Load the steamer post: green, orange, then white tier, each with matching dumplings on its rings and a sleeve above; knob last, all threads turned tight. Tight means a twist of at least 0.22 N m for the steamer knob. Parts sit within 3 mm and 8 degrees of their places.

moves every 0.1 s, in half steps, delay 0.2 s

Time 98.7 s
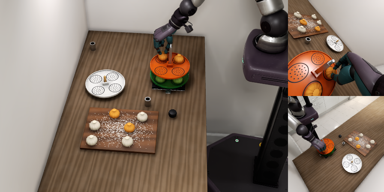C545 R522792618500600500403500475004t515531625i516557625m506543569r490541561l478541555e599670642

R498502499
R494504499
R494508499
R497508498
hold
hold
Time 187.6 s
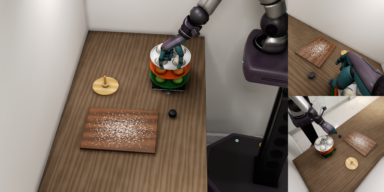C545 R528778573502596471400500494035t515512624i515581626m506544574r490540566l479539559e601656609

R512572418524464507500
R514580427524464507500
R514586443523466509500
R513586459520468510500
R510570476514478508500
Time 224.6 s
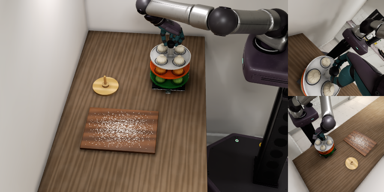C545 R530771607500600500599500515029t513523625i524567626m506567626r491541557l478541551e570701546

R504498500502380501500t500499500i500503500m500503500r500500501l500500501
R502498501502380501500t501501500r500500503
R502498501502380501500r500499504l500498505
R502498501502380501500t502501500r500500506l500499503
R503498499502380501500
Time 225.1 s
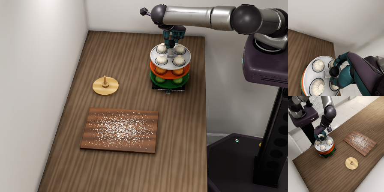C545 R530771608500600499551501586038t513519624i524573626m506573626r490541558l478541552e588691536

R504498500502382501500t501501500r500501503l500500502
R504498500502394501500r500500502
R503500502501412503500r500500502
R503500499499444502500l501500502
hold
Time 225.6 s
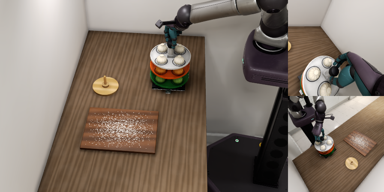C545 R530771608501600500464500593037t515520624i524573626m506573626r490541564l478540557e606672543

hold
Rl500500501
Rl500499501
R502498504
hold
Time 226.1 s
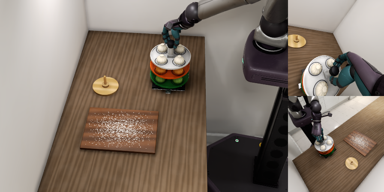C545 R530771607500600500442500582037t515521624i524573626m506573626r490541566l479540559e609665551

R501498503
R501498503
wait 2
R503500502500508500500t500505500i500493500m500494500
R503500502500520500500
R502500501500556500500t500505500i500493500m500494500
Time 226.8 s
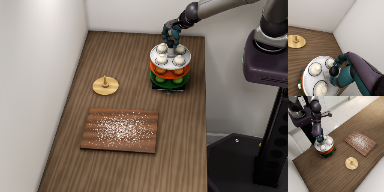C545 R530771608500600500442500582037t515521624i524573626m506573626r490541566l479539560e609665551

R502498501500590500500t500500499i500498499m500494499
R502500501500614500500t501505499i499496499m500498499
R502500501500622500500t503510498i499495498m500498498r500500498l500501498
R502500501500624500500t503514498i499493499m500496498r500500497l501500497
R502500501500624500500l501500497
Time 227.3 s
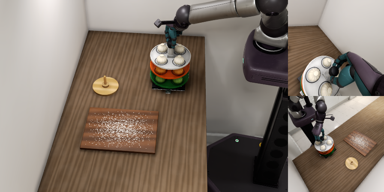C545 R530771608500600500486500599029t514522624i524567626m506566626r490541566l479539560e603678538

R501500503498624499500r500500497l501501497
R502500504498624499500t504512497i499493498m500495498r499500497l501500498
R502500504498624499500l500500498
R502500504498622499500r500500497l500500498e410542562
R501500505498610499500
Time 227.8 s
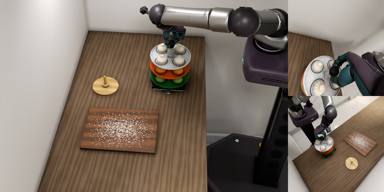C545 R530771607499600500573500569027t513524624i524566626m506566625r490540561l479540555e582695537

R501500505498592499500t505512498r500501497l500501498
R501498505498558499500
hold
R502498504499510502500t506512498r500501499l500501499
hold
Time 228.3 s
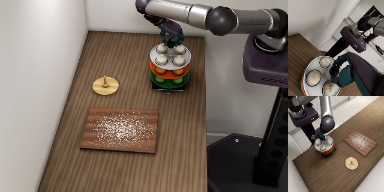C545 R530771607501600500600499499027t513524624i524566626m506566625r490541557l479540552e567702548

hold
R503500507500492500500t504509498i499495499m500496499r500501499
R503500507500478500500t501503500i500498500m500499500r499500500
R503500507500444500500t500499500i500501500m500501500r500499500e526496469
R503500507499410502500t500497500i500503500m500503500
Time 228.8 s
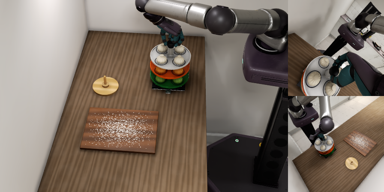C545 R530771607500600500600500496027t514524624i524567626m506566625r490542556l478541551e567702549

R502498504499386502500t500495500i500505500m500505500
R502498501500376500500
R502498501502374501500t500499500i500504500r500500502l500499501e595458443
R502498501502374501500t501501500m500501500r500498503l500499504
R503498502502376501500i500501499r500499506l500499503
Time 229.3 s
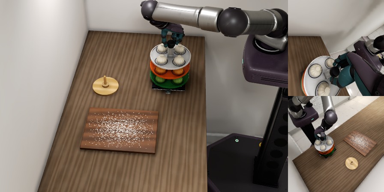C545 R530771608500600499582501557037t514519624i524572626m506571625r490541557l478541551e578697539

R503498502502376501500r500500504l501499505
R503498502502376501500i499499500r500500503l501499504
R503498499502378501500r500500502l501499504
R504498500502390501500t500501500r500500502l500500502
R503500499502408501500r500500502
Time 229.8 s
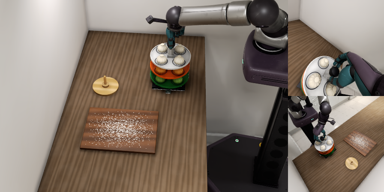C545 R530771608500600499500501600038t515520625i524573625m506572625r490540562l479539557e600682536

R503500499502442501500
R503500499500472500500r500500502
hold
R502498501
hold
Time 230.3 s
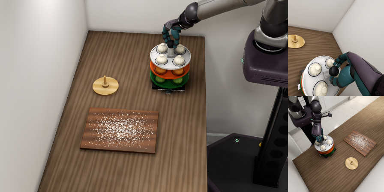C545 R530771608500600500443500582037t515520625i523573626m506572625r491540565l479539559e609667549

R502498504499502502500t500505500i500494500m500495500
R502498501499508502500
R502500501499522502500t500502500i500494500m500495500
R502500501500556500500t500500499i500498500m500495500
R502500501500590500500t501503499i500497499m500499499
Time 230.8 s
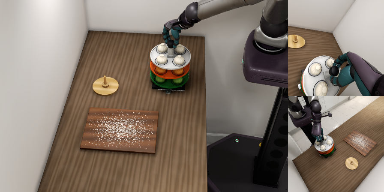C545 R530771608500600500444500583031t515522625i523569626m506568625r490540566l479539559e609666549

R502500501500614500500t501508499i500496499m500498499r500500499
R502500501500622500500t501512498i499494498m500497498r500500497l500500498
R503500502498624499500t502513497i499493498m500494498l501500497
R503498502498624499500r500500497
R503498502498624499500t502512498r500500497l501501498
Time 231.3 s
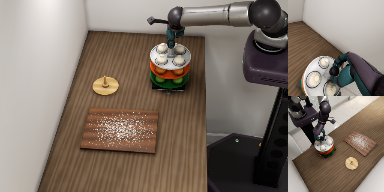C545 R530771608499600500515500599028t514524624i524567625m506568625r491540564l479539558e599684534

R503498502498624499500l500500498
R502498504498624499500r500500497l500500498
R502498504498620499500
R502498504498608499500r500500497l500501498
R502498504497590501500
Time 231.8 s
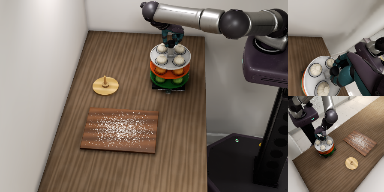C545 R530771608499600501589500545028t514524624i524567625m507568625r491540560l479540554e577699539

R502498504497558501500
Rt503511498m499493498r499501499l500501498e486494522
hold
Rt503508498i499495499m500495498r500501499
Rr500501499
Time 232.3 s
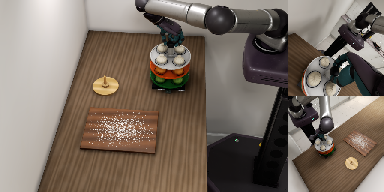C545 R530771608500600500600500495028t514525624i524567625m506568625r490540558l479541552e567702549

Rt502506499i499496499m500496499
R502498504500492500500t501502500i500498500m500499500
R502498504500480500500t500499500i500501500m500501500r500499501
R503498502500444500500t500497500i500503500m500503500
R503500502499410502500t500496500i500505500m500504500
R503498499500386500500i500504500
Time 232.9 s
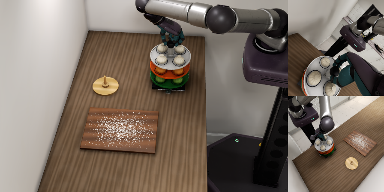C545 R530771608500600500600500503030t514523624i524568626m506569625r490540557l478541551e567701549

R503498499502378501500
R503498499502376501500t501500500i500501500r500500503l500500502e595458443
R502498501502374501500l500499503
R503498502502374501500r500499504l501497504
R503498502502376501500t500501500r500501504l500498505
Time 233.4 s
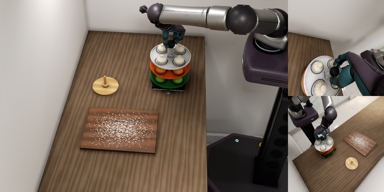C545 R530771608499600499562501578038t515520624i524572626m506573626r490540559l478541552e583693538

R504498500502376501500r500501504l500500503
R503498499502378501500r500501503l500500503
R503498499502390501500
R503500499502408501500r500500502
R503500499502442501500l500500501
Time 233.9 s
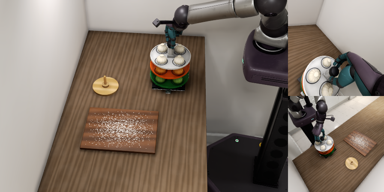C545 R530771608500600499473501596037t515520624i524573626m506573626r490541565l479539558e603676540

hold
hold
R502498501
R502498504499500502500
hold
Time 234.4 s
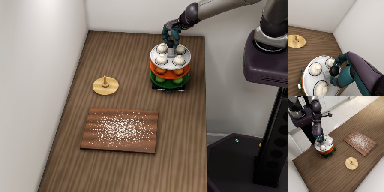C545 R530771607500600500442500582037t515521624i524573626m506573626r490541566l478539559e609666550

hold
R503500502500508500500t500505500i500494500m500494500
R503500502500522500500
R502498501500556500500t500505500i500493500m500494500
R502498501498590499500t500499500i500498500m500494500
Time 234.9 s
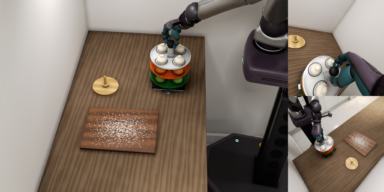C545 R530771608500600500444500583032t515523624i524570626m506570626r490541566l478539559e609666550

R500500500500612500500t501500500m500494500
R500500500500622500500t502504499i499496499m500499499
R502500501500624500500t502510498i499494499m500497498r500500498l501500499
R502500501498626499500t502514497i499493498m500495497r500500497l501500497
R502500501498626499500t503514497i499493498
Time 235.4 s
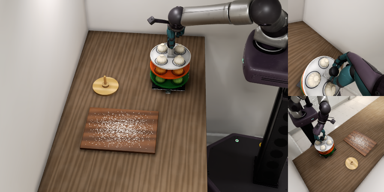C545 R530771608499600500514500599029t513522625i524566626m506566626r490541566l478539559e599683535

R501500503498626499500r499500497l501500497
R501500503498624499500m500494498r499500497
R501500503498622499500r500500497l500500498
R502500504498610499500
R502500504497592501500r500501497l500500498
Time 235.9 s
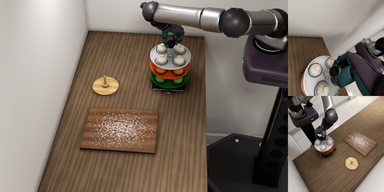C545 R530771607500600501589500545027t512524624i524566626m506566625r490540561l479539555e578698540

R502498504497558501500
hold
Rt505513497r500501498l500501498
hold
hold
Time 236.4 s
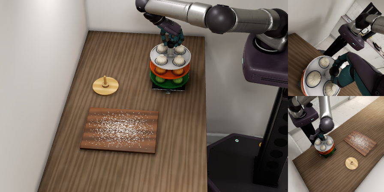C545 R530771607500600500600500496027t512524624i524566626m506566626r490541558l479539553e567701549

R501500505500492500500t502507499i499496499m500497499
R501500505500480500500t499500500i500499500m500499500r500500501l500499501
R502500504502444501500t500498500i500502500m500502500e528496466
R502500504501410503500t500496500i500504500m500504500
R502498501499386502500t500496500i500504500m500504500
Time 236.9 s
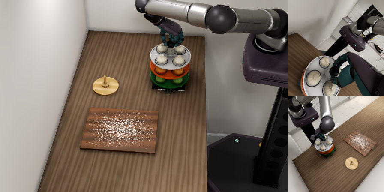C545 R530771607500600500600500503029t513523624i524567626m506567626r490542557l478539552e567701549

R502496501500378500500t500498500i500503500e585466437
R503498502500376500500t501500500i500504500m500503500r500499501l501500501
R503498502502374501500i500502500r500500502l501499502
R503498502502374501500t502501500r500500502l500501504
R502498501502376501500r500498504l500500503
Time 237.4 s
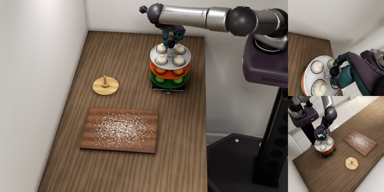C545 R530771608500600499562501578038t513519624i524573626m506572626r490541559l479539553e582695537

R502498501502376501500r500497504l500500502
R503500499502378501500r500498503l500500502
R504500500502390501500r500500502
R504500500502410501500l501500502
R503498499501442503500r500501501
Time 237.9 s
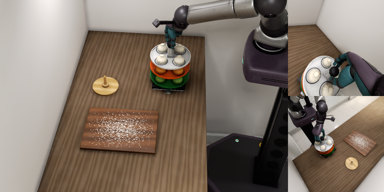C545 R530771608500600499472501596038t515520624i524573626m506573626r490539564l478539557e603677539

Rr500501501l500500502
Rr500501501l500500501
hold
hold
R502500504500508500500t500505500i500493499m500494499
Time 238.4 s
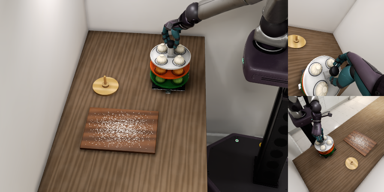C545 R530771607500600500442500582038t515520624i524573626m506573626r491540565l479539559e609666550

R502500504500522500500
R502500504498556499500i500494500m500494500
R503498502498590499500t500499500i499500500m500495500
R502500501500614500500t501502500i499500500m500499500
R502500501501622498500t501507499i499498499m500499499r499500499l500500499
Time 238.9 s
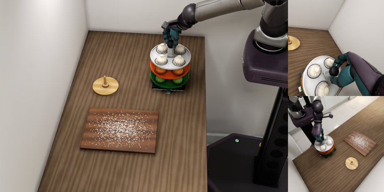C545 R530771608500600499461500592030t514522624i525568626m506568626r491540566l479539560e607670545

R502500501501622498500t502512498i499494499m500496498r500500497l500500497
R503500502498622499500t502512498m500494498r500500497l501500497
R503500502498624499500t503512498i499494499m499494498r500500497l501501497
R502500504498624499500m499494498r500500497l501501497
R502500504498624499500r500500497
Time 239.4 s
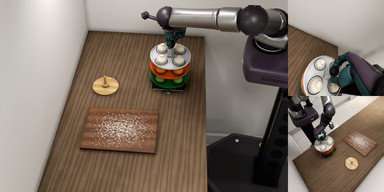C545 R530771608499600500550500586028t513524624i524567625m507567625r490540563l479539557e590691534

R502500504498622499500r500500497l500500498
R502500504498610499500
R502498504497590501500i500494498r500501497l500500498e447520552
R502498504497556501500
hold
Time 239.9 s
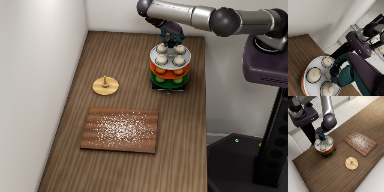C545 R530771607500600501599499513027t513524624i523567625m506567625r491540559l479540553e571701545

R502498504499508502500i499494499r499501499l500501499
hold
Rt504509498r499501499l500501499
Rt503506499i499496499m500497499
R502500504500492500500t501502500i500499500m500499500
R502500504500478500500t500499500i500501500m500501500r500500501l500499501
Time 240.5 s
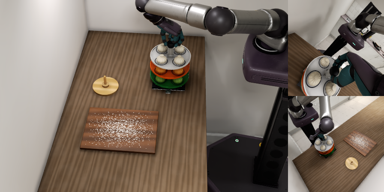C545 R530771607500600500600500495027t513525624i524567625m506567625r490542556l478541551e567702549

R502500504500444500500t500497500i500503500m500503500
R502500504499410502500t500496500i500504500m500504500
R503498502500386500500m500503500
R503498499500378500500i500502500m500502500r500499501e586466436
R503498499502376501500t501500500i500501500r501498503l501499504
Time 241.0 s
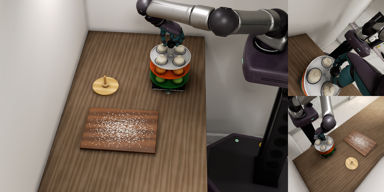C545 R530772608500600500597500524034t513521624i524570626m506570625r490542557l478540552e571700545

R503498499502376501500t502501500i500501500r500499506l501499503
R503498502502374501500m501501500
R503498502502374501500r500499503l500500502
R503498502502376501500r500500502
R504498500502378501500r500500502
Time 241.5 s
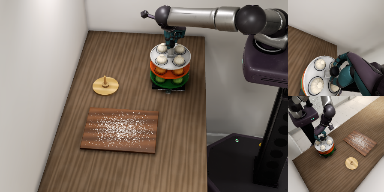C545 R530771608500600499537501593037t514520624i524573626m506572625r490540562l478539555e591690534

R503500499502390501500l501500502
R503500499502408501500r500500502
R503500499502442501500
Rl500500502
Rl500500501
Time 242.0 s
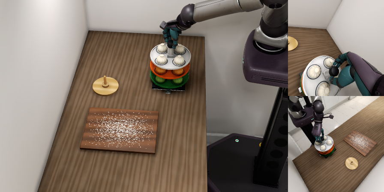C545 R530771608500600500452500588037t515520625i524573626m507573625r490540565l479539558e607670546

Rl500500501
hold
Rt500505500i500494500m500495500
R503498502497508501500
R502498501497522501500t500502500i500494500m500494500
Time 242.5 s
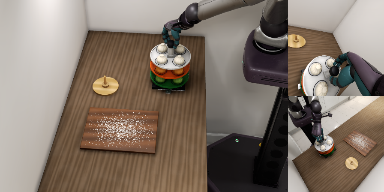C545 R530771608500600501442500582037t515520625i524573626m507573625r490540566l479539559e608667549

R502498501500556500500t500499500i500499500m500494500
R502500501500590500500m500494500
R502500501500612500500t501505499i499497499m500499499
R502500501500622500500t501510498i499494499m499497498r500501498l500500499
R502500501498624499500t501513497i499493498m499494497r500500497l501500497
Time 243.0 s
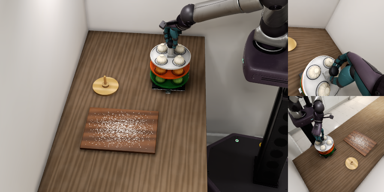C545 R530771608500600500468500595031t514521625i524568626m507566626r490540566l479539560e605675540

R503500502498624499500t502513497i499493498r500500497
R503498502498624499500t502512498r500500497l501501497
R503498502498624499500r500500497
R503498502498624499500r500500497l500500498
R503498502498620499500r500500497l500500498
